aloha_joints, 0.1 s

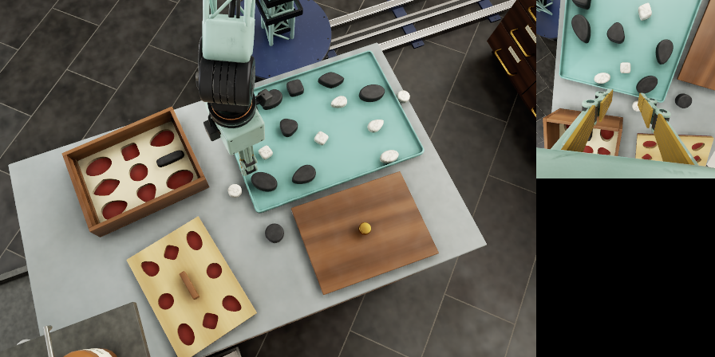R joints 28 47 89 -1 44 57, 794 -404 101, -1 -1 -100, 99 11 -1, 64. Torso joints 155. Camera 1200 -471 1083, -31 10 -94, 35 94 -2
[0.483, 0.817, 1.553, -0.014, 0.773, 0.990, 0.37, 0.155]

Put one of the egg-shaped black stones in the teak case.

[0.424, 0.820, 1.550, -0.003, 0.772, 1.033, 0.37, 0.155]
